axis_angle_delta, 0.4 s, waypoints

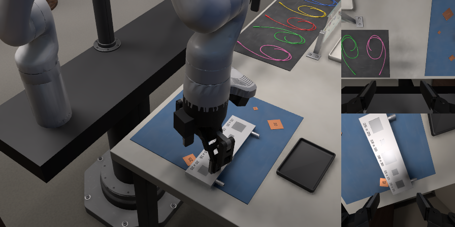R 491 -314 70, 0 0 -100, 94 -35 0, 74. L 372 89 145, 0 0 -100, 0 -100 0, 85. Camera 711 -723 604, -42 59 -69, 82 58 0

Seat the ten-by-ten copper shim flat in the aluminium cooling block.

right position: 0.6 6.0 -2.1; rotation: -0.01 0.00 1.00 16.5
left position: 0.1 1.3 0.0; rotation: 0.95 0.17 0.25 0.1
